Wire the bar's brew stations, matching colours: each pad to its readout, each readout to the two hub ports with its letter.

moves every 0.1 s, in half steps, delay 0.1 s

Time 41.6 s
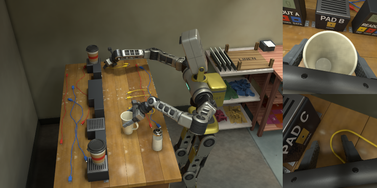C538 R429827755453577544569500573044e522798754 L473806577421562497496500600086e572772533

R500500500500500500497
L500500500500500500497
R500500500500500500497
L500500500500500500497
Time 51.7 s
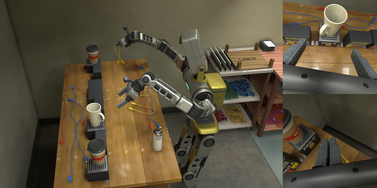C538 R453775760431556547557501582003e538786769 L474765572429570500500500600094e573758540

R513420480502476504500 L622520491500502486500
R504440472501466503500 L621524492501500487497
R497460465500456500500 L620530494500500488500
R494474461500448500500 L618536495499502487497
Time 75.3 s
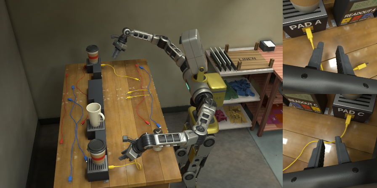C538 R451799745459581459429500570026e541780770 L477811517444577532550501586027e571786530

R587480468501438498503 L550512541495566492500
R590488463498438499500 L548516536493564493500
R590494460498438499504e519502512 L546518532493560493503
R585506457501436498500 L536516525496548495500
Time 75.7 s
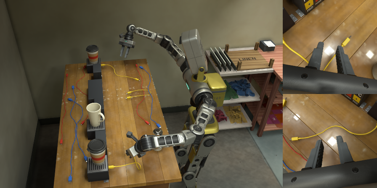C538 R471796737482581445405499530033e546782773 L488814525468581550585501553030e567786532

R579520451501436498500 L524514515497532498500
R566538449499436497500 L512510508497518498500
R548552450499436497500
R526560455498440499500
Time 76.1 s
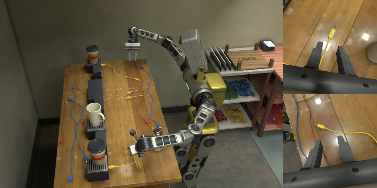C538 R485804727510582443402500482033e545784773 L491816528478582552592500539030e566786532

R507564464500444500500
R493554477500454500500
R489536488500470500500 L500500500
R492520495500484500500
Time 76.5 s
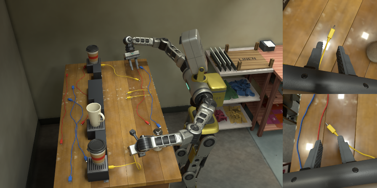C538 R485815721528582450413500450033e537785768 L491816528478582552592500539030e566786532

hold
hold
hold
hold
hold
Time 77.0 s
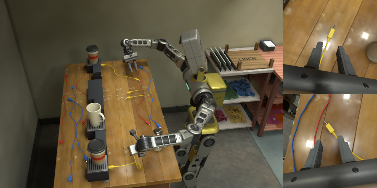C538 R485816721530582451414500448033e536785767 L491816528478582552592500539030e566786532

L503498499
hold
hold
hold
Le500492500
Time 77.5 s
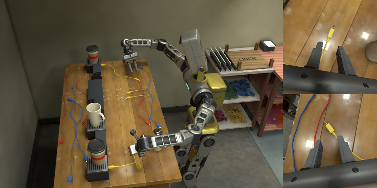C538 R485816721530582451414500448033e536785767 L492816528478582552592500539030e566786532

hold
Le502484501
Le505476503
Le502476504
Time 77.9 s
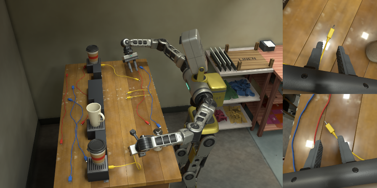C538 R485816721530582451414500448033e536785767 L492816528478582552592500539030e567783532

Le500480504
Le500480504
Le500480504
Le498480506
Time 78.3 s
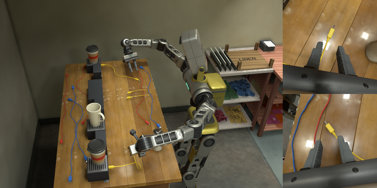C538 R485816721530582451414500448033e536785767 L492816528478582552592500539030e567778534

Le497480508
Le497480508
Le495480508
hold
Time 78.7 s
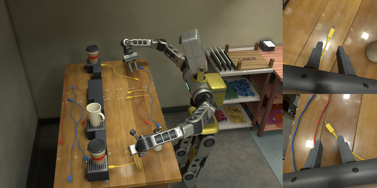C538 R485816721530582451414500448033e536785767 L492816528478582552592500539030e566774535

hold
hold
R504508491e502494501 L496510509
R510518480 L491520521
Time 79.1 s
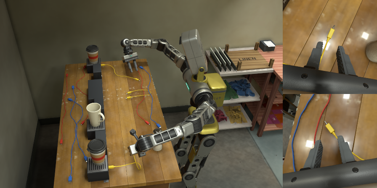C538 R485816720530582451414500448033e536785767 L491817528478582552592500539030e566773535

R517530470 L486530534502498501500e512516489
R519540462501500498500 L482538543502496501500e514524485
R518538464 L483538537500496500500e510526488
R513532475 L488532526e503520492
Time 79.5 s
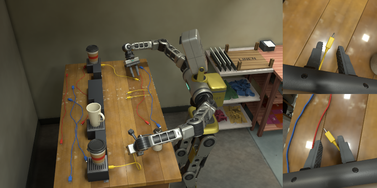C538 R489824713530582451415501448033e538787769 L488824536477582552591500541030e568778533

R508522488 L494522513e500514496
R503512495 L498512506e502512497
R501506498 L499504502
hold
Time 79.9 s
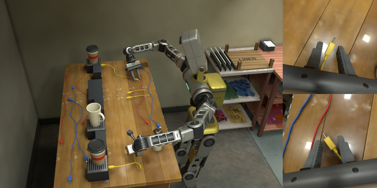C538 R490827711530582451414501448033e538788769 L487827538476582552591500541030e569780532

hold
R500500500500500500467 L500502500500500500470
hold
hold
hold
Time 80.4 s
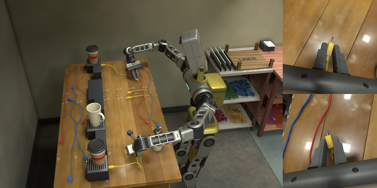C538 R490827711530582451414500448012e538788769 L487827538476582552591500541010e569780532

hold
hold
R497492501 L498492499
R497482501500502500500 L498482499500496500500
R490472501500512500500 L493470500500486500500e510500495
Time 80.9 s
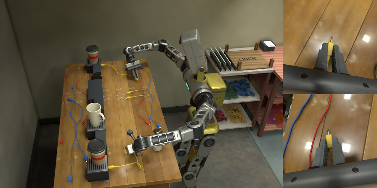C538 R489825711530582451414501449011e538787769 L487826538476582552591500542010e569780532

R480466501500524500500 L487464499500474500500
R466470504499538502500 L476468497502458501500
R452480507499550502500 L468474494502444501500
R446486510500558500500 L467482493500438500500
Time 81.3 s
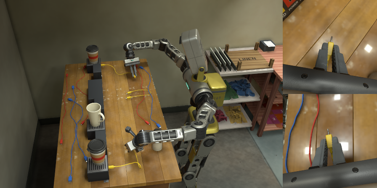C538 R481819712512582444402500479011e540786770 L481818537459582540570500572010e574778531

R443488511500560500500 L465486492499436502500e523498493
R441490510499562502500 L465488492501436503500e515500495
R442492513499562502500 L465488492502436501500e502494501
R441494514500562500500 L466492490502436501500e492490505
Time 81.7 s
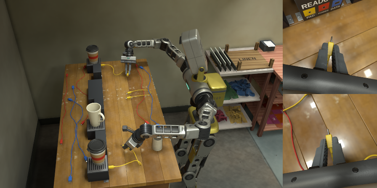C538 R468817715485582444403500526011e542786771 L473816535444581516528500596010e576777530

R440494516500562500500 L466494490502438501500e485486509
R441492514499562502500 L468502491500444500500e474482514
R444494517499562502500 L468510491500452500500e469488516
R443494518500562500500 L469518492500466500500e468502513
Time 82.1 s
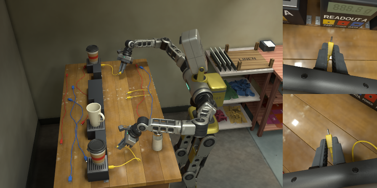C538 R455815719461581457426500567011e542784771 L466817533442581494490500599010e571774533

R443496518500562500500 L471524493500482500500e470510509
R446496518499562502500 L479520496500492500500
R448500519499560502500 L488512497
R450504518500554500500e474478474
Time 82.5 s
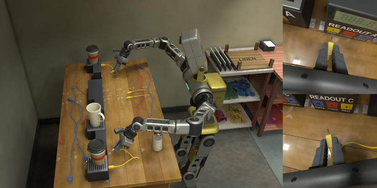C538 R444815722446581476459500591011e538781767 L462820533442581490484500599010e566776534

R454512513500544500500e472478470
R460518507500530500500
R466522502500516500500
R476520501500508500500
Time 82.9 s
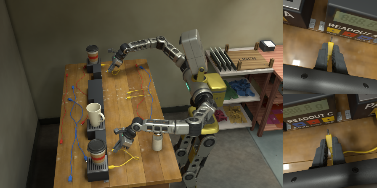C538 R435818724442581489481500598011e532778761 L462820533442581490484500599010e566776535

R487512499
R496506500 L500500500
hold
R500500500
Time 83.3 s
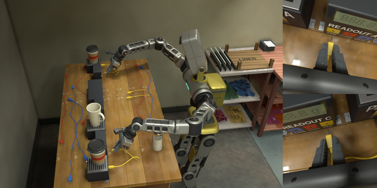C538 R433820724442581490483500599011e530778760 L462820533442581490484500599010e566776535

hold
L498500499
R492500497501502498500 L492500497501500498500
R485500497 L485500497502500497500
R483500496501502498500 L482502498
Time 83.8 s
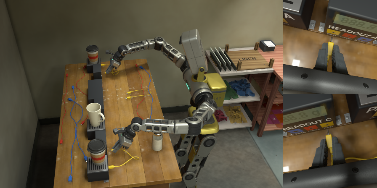C538 R432820723443581491484500599011e529778759 L460820532443582491484500599010e564776536

R485500497 L484500499
R487500499 L487498499
R487500499499500502500 L488500497499500502500
R483500496 L483500496
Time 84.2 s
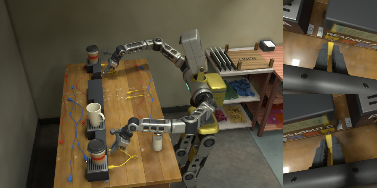C538 R429820723443582491484500599011e526778756 L457821532443582491484500599010e561776537

R481500497 L481500497
L485500497
L488500497500500504500
R489500498500500504500
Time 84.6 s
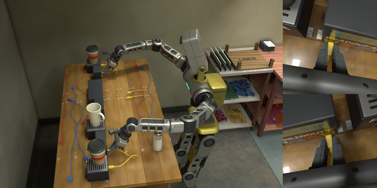C538 R428820723443582491484500599011e525778755 L456821532443582491484500599010e559777538

hold
hold
R487500499 L487500499
R481500497 L481500497
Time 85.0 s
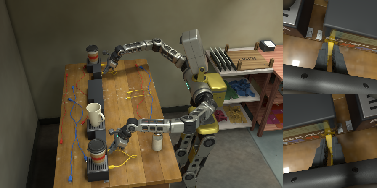C538 R427820723443582491484500599011e525778754 L456821532443582491484500599010e559777539

R479500496500500504500 L479500496500500504500
R477500495 L476500497
R476500497498500506500 L474500495
R477500495 L476500497
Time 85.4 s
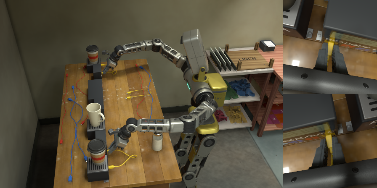C538 R427820723443582491484500599011e524779753 L456821532443582492485500599010e558777539

R485500497500500504500 L485500497
R494500498501500503500 L494500498499498502500
R496500500
L494500498
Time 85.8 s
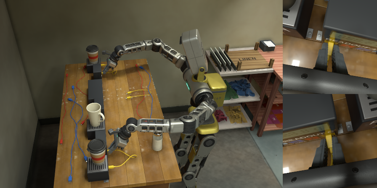C538 R427820723443582491484500599011e525778754 L456821532444582491484500599010e559777539

hold
hold
R498502499500500500500 L498502499500500500500
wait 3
R500500500 L500500500
hold
hold
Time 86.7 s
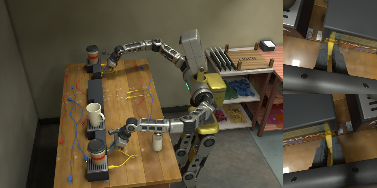C538 R427820723443582491484500599011e525778755 L456821532443582491484500599010e559777538

hold
R500500500500500500510 L500500500500500500510
R500500500500500500508 L500500500500500500509
hold
hold
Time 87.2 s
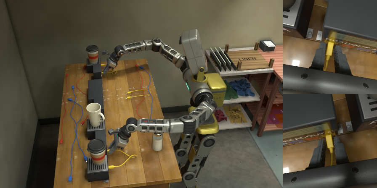C538 R427820723443582491484500599019e525778755 L456821532443582491484500599019e559777538

R500498500 L500498500
R503490499 L503490499
R509480501 L507478504501500503500
R525466502 L517466518
R543454499499498502500 L526462538499498502500
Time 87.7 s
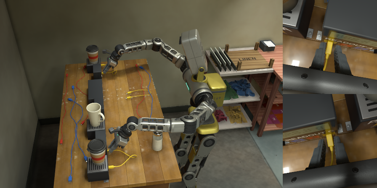C538 R431815723443582491484500599019e527777756 L458815534442581491484500599019e561775538

R569450497500496500500 L528468571499496502500
R587452494500494500503 L528478597501496503500
R598452492500494500500 L526486614500496504500
R606454490499494497500 L527494624500494504503e496466517
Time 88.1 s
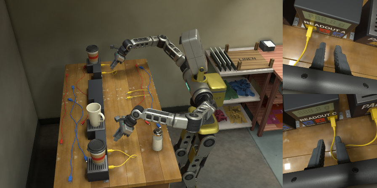C538 R448805721442581489480500598022e538775766 L464811553441580489481500598019e565770537

R609454489499492497500 L528496627500494504500e485462526
R607454488501492498503 L528498627500494504500e476464534
R607454488501492498500 L528500627500494504500e467464543
R607456488499492497500 L527500629500494504500e461462553
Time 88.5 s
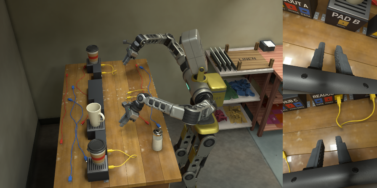C538 R474794719444581485474499597025e550777774 L471810584438577485476500597022e560762545

R609454489499492497500 L527502629501494503500e456462565
R606454490499492497500 L528502630501494503500
R599458490499494497500 L529502628500494504500
R587464490501494498500 L528504627500494504500
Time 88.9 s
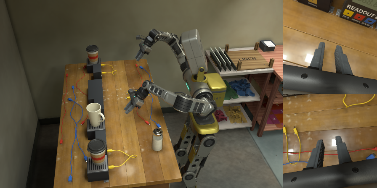C538 R494785717445582483470500595025e557780777 L476811609437575482472500596022e550754561

R562474492 L526506626500494504500e457474603
R538484496 L526508626500494504500e464478612
R517492499498498499500 L528508627500494504500e470488616
L527510624500496504500e477498618
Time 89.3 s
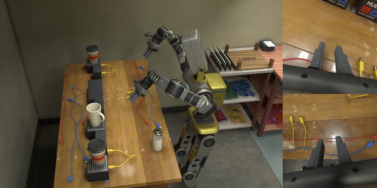C538 R504781716445582482468499595025e559779778 L482812637435573478468500595022e542749585

L525512616500496504500
L523514601501496503500
L517512570499498502500
L509508541499498502500
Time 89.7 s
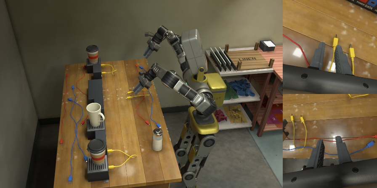C538 R504781716445582481468500595025e559779778 L487815659434571475465500594022e539751607

L503504518
hold
hold
hold
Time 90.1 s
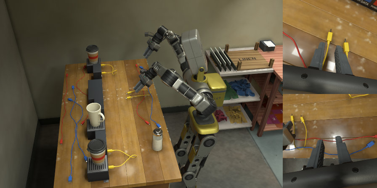C538 R504781716445582481468500595025e559779778 L487815661434571475464500593022e539752609

hold
L491508496
L478518490
L462530485
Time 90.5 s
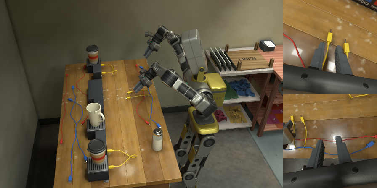C538 R504781716445582481468500595025e559779778 L484818660434571475464500593022e538753609

L454536483
L462538485
L473534490
L484522495
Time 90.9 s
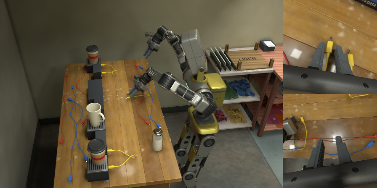C538 R504781716445582481468500595025e559779778 L477826657434571475464500593022e534759608

L494512498
L500506500
L500502500
hold
